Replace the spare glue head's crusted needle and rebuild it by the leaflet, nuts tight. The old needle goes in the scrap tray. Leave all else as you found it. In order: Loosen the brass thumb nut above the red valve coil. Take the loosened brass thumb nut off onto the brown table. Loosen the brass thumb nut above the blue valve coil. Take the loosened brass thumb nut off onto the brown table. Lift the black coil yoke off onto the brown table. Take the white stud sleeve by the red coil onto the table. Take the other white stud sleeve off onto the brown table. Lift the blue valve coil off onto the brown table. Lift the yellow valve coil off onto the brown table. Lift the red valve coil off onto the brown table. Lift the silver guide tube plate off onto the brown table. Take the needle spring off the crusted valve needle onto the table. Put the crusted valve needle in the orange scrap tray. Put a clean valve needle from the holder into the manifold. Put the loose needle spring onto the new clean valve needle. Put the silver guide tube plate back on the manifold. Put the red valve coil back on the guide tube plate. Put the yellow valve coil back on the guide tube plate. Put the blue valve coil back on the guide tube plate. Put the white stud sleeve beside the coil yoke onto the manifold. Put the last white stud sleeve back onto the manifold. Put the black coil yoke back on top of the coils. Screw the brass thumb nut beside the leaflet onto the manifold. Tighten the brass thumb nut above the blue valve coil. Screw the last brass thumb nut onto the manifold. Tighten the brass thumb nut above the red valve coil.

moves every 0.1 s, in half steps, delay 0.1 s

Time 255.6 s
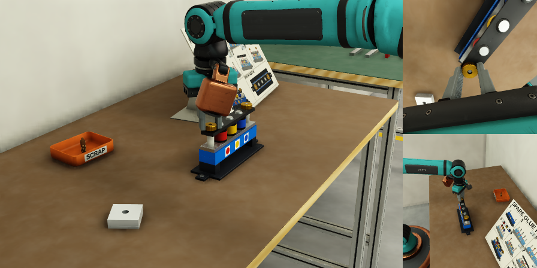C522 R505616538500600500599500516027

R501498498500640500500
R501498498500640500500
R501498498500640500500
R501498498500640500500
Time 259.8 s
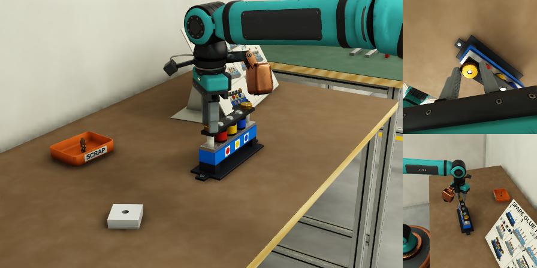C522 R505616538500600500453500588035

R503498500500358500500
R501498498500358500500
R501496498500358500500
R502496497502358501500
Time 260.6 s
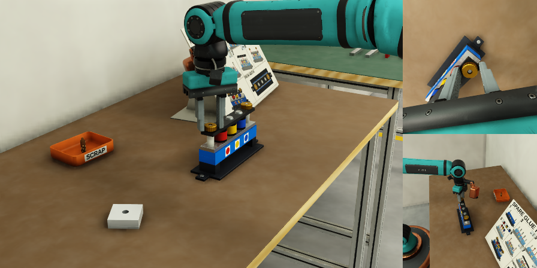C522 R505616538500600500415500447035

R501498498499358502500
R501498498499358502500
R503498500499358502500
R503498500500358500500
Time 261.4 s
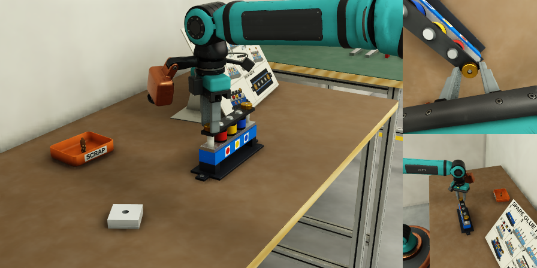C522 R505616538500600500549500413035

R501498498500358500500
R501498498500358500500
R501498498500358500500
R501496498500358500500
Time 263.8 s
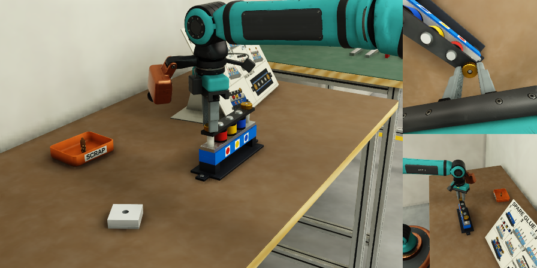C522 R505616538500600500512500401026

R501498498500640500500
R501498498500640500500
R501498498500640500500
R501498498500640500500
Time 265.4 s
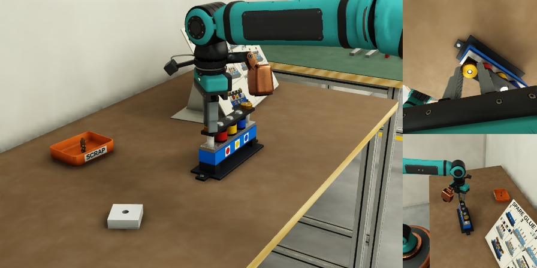C522 R505616538500600500486500599026

R501498498500608500500
R501498498500566500500
hold
hold
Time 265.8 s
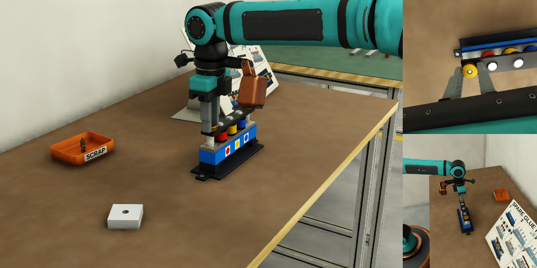C522 R505616538500600500551500586026

hold
hold
R501498498500500500510
R501498498500500500508
hold
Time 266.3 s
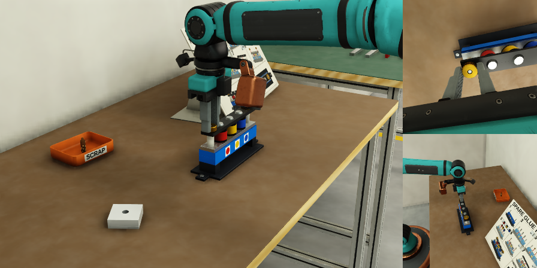C522 R505616538500600500552500585026

hold
R501498498500486500500
R501498498500446500500
R501498498500402500500
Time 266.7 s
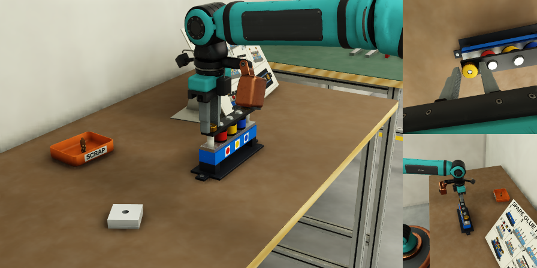C522 R505616538500600500545500589034

R501498498500372500500
R501498498500360500500
R501498498500358500500
R502498497500358500500
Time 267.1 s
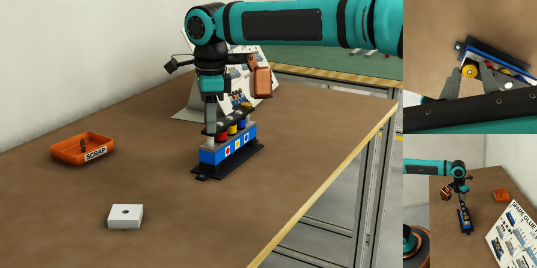C522 R505616538500600500481500598034

R502498497500358500500
R502498497502358501500
R501498498502358501500
R503498500502358501500
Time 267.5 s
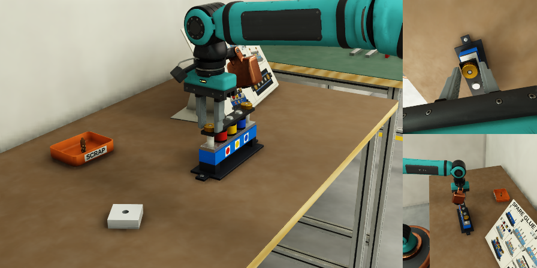C522 R505616538500600499416500554034

R503496500502358501500
R501496498500358500500
R501496498500358500500
R501498498500358500500
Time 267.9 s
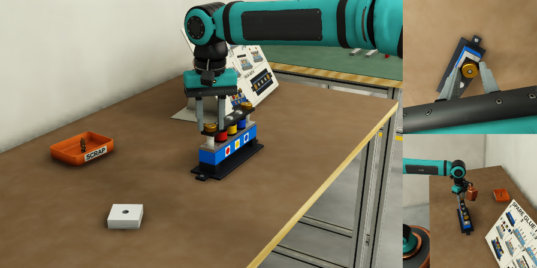C522 R505616538501600500406500465034

R501498498502358501500
R502498497499358502500
R502498497499358502500
R501498498500360500500
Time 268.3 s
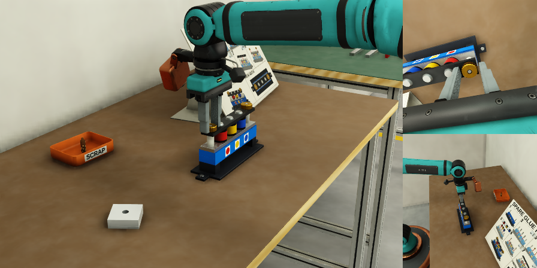C522 R505616538500600500461500408034

R503498500500360500500
R501498498500358500500
R501498498499358502500
R501498498499358502500
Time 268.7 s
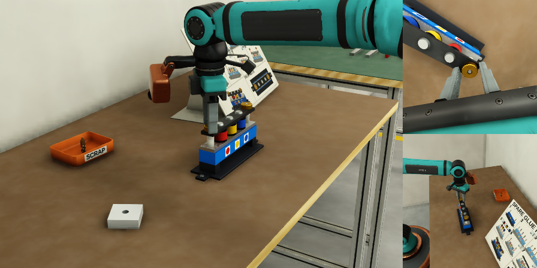C522 R505616538500600500540500408034

R503498500500358500500
R503498500500358500500
R501498498500358500500
R501496498500358500500
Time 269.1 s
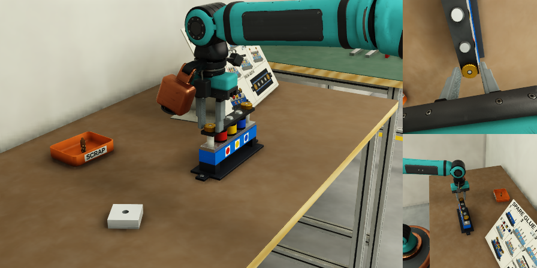C522 R506616538500600500594500466034

R501496498500358500500
R501496498500358500500
R501498498501380498500
R501498498501416498465
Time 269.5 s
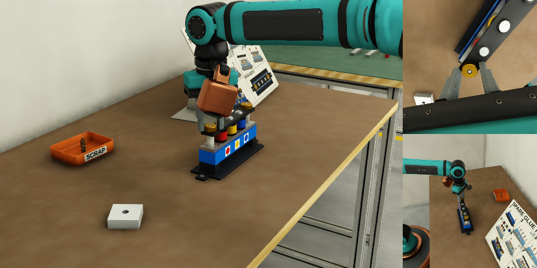C522 R506616538499600500593501536034

R501498498501454498500
R501498498500480500500
hold
hold
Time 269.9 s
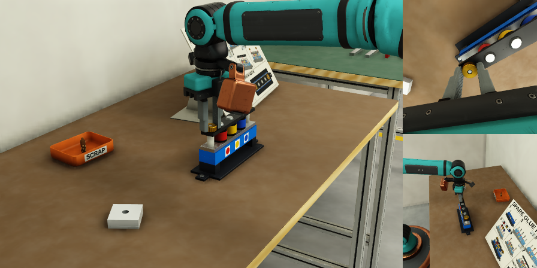C522 R505616538500600500579500562026

R501498498500528500500
R501498498500570500500
R501498498500608500500
R501498498500628500500
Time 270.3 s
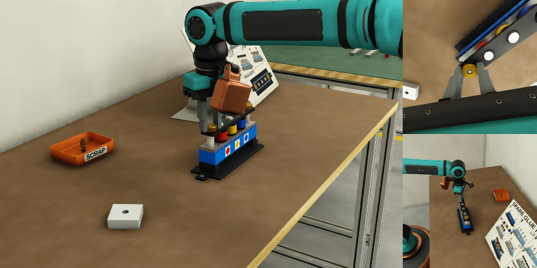C522 R505616538500600500593500536026

R501498498500634500500
R501498498500634500500
R501498498500634500500
R501498498500634500500
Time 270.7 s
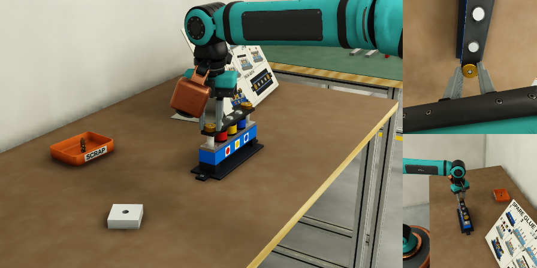C522 R505616538500600500592500461026

R501498498500636500500
R501498498500636500500
R501498498500636500500
R501498498500636500500
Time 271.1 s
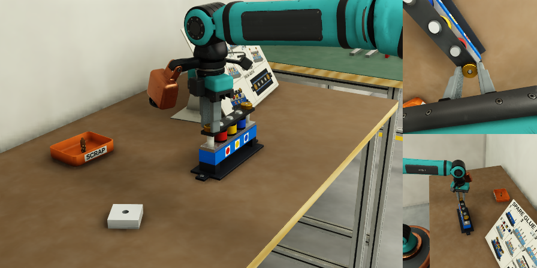C522 R505616538500600500538500407026

R501498498500636500500
R501498498500636500500
R501498498500634500500
R501498498502632501500
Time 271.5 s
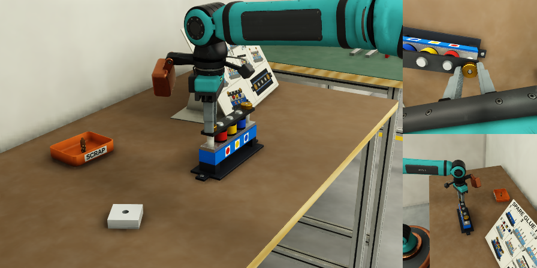C522 R505616538500600500463500407026

R501498498502626501500
R501498498502618501500
R501498498500592500500
hold
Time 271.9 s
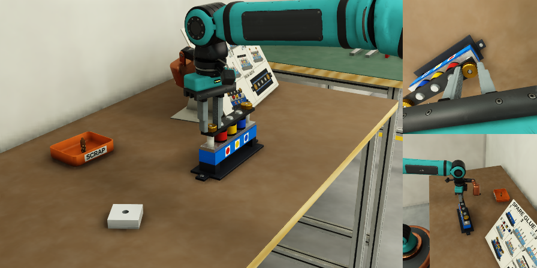C522 R505616538500600500416500445027

R501496498500524500500
hold
hold
hold
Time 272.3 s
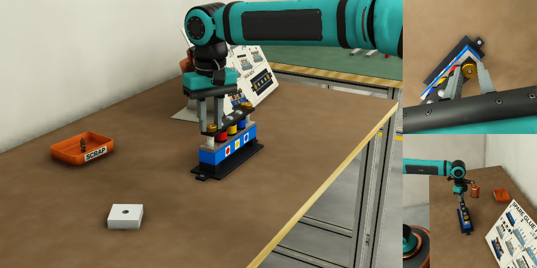C522 R505616538500600500409500459026

hold
hold
R502496497
hold
hold
R502494497500502500510
R502494497500502500508
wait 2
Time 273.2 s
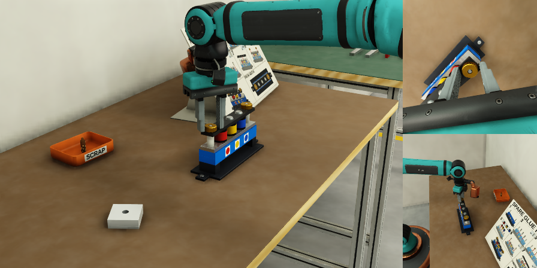C522 R506616538500600500409500459034

R501494498
R501478498
R501452498
R503416500
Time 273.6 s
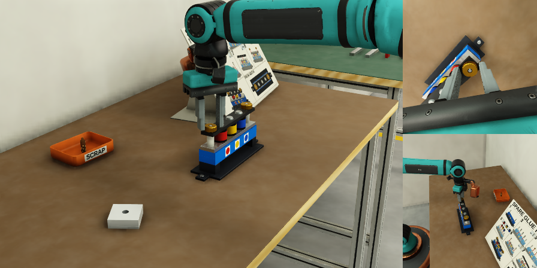C522 R506614538500600500409500460034

R504386501
R511366506
R520366510500500500535
R534386521
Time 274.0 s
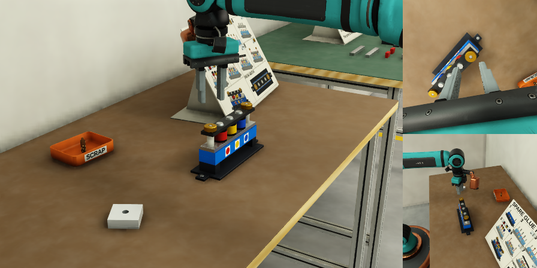C522 R507594539500600500408500460047

R547416531
R555452537
R551478536
R536492522
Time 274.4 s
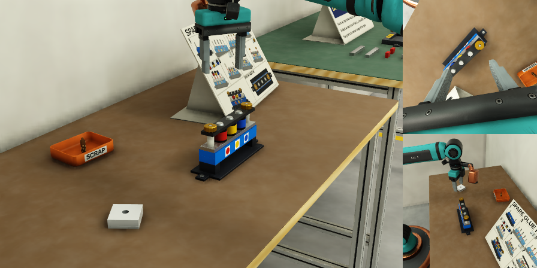C522 R513583543500600500408500460069

hold
hold
R501498498
R501498498
hold
